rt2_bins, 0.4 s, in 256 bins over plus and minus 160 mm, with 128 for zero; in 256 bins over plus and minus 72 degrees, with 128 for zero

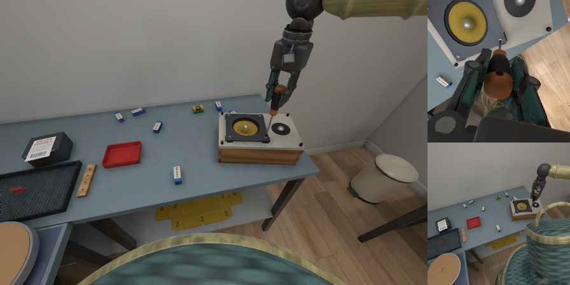R 603 -165 296, -1 0 -100, -61 -79 0, 31. Base. Head 3 46. Camera 131 5 568, 69 4 -72, 6 -100 0

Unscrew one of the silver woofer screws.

0 128 128 124 127 128 69 207 128 128 128 128 128
